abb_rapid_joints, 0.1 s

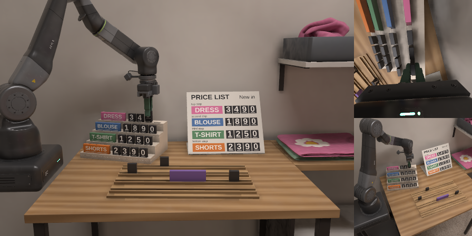R joints -36 36 88 0 55 -126, 491 229 956, 0 0 -100, 31 95 1, 11. Torso joints 465. Base. Camera 572 -1167 1225, 2 98 -20, 100 -3 -1
MoveAbsJ [-35.6,35.8,88.3,0.1,55.5,-126.3], vmax, fine, tool0;
g_MoveTo 10.7;
Set_torso [464.9];
Set_base [0.0,0.0,0.0];

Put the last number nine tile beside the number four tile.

MoveAbsJ [-35.7,36.3,88.7,0.1,54.7,-126.3], vmax, fine, tool0;
g_MoveTo 0.0;
Set_base [-0.1,0.1,0.0];
